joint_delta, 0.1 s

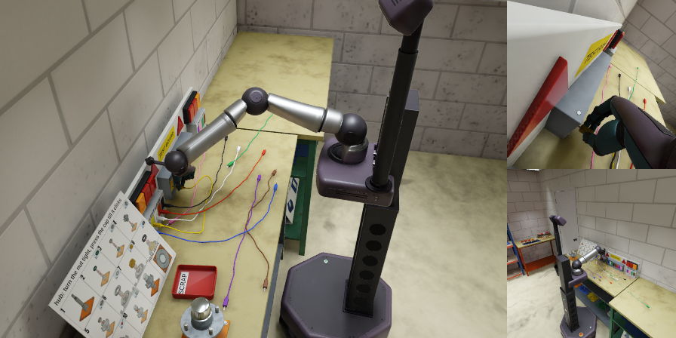R joints -4 77 50 55 96 -90 -41, 671 153 923, 10 1 -99, 11 -99 0, 6, tips 15 35 124, 23 56 126, 7 56 126, -10 43 56, -22 42 51. Torso joints 767. Base. Camera 72 1393 2070, 19 -76 -62, -97 -24 0

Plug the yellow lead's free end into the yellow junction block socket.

R496504499486499500492494t506545474i495476488m497475485r500499500l501500500 B500500500
